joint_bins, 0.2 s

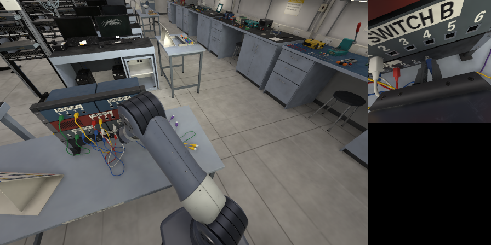R joints -27 56 79 -80 20 100, 666 231 91, 71 -1 -70, -1 -100 0, 13. Torso joints 525. Base. Head -20 45. Camera 19 127 753, 66 -24 -71, -34 -94 0

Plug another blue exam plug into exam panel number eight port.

128 129 127 129 128 127 0 128 128 128 128 128 128
